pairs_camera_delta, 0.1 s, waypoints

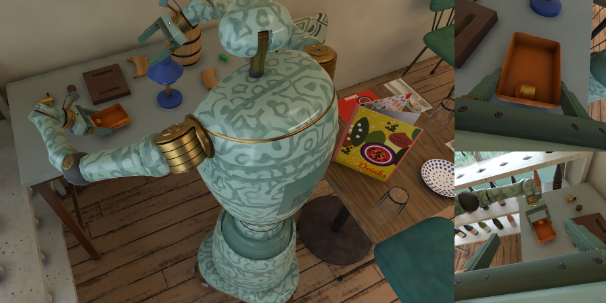R -249 -316 1121, -80 57 17, -42 -74 52, 110. L -453 -108 1307, 61 1 79, 59 66 -46, 90. Base. Camera 1850, 2 -59 -81

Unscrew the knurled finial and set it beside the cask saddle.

R: position x=+0 y=-1 z=+0 rotation rx=-0.1 ry=-0.2 rz=+0.2 | L: position x=+0 y=+4 z=+5 rotation rx=+0.0 ry=+0.0 rz=+0.0 grip=-10 | base forward=+0 left=+0 turn_left=+0.0
